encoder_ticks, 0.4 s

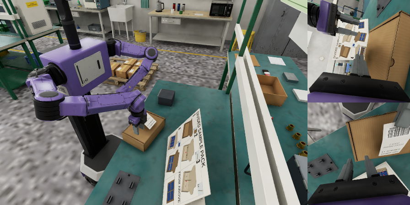R joints 101 31 68 95 -56 -88 91, 512 -106 152, -1 0 -100, 8 100 0, 36. L joints 84 29 47 128 -58 98 4, 438 14 139, 89 -41 -19, -20 2 -98, 0. Torso joints 797. Base. Camera 861 -582 820, -37 68 -63, 88 47 0
3197,2402,2826,3127,1415,1052,3079,36,3002,2380,2585,3502,1385,3160,2090,0,797,0,0,2048

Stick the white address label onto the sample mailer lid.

3197,2402,2826,3127,1415,1052,3079,36,2993,2357,2595,3489,1392,3167,2083,0,797,0,0,2048
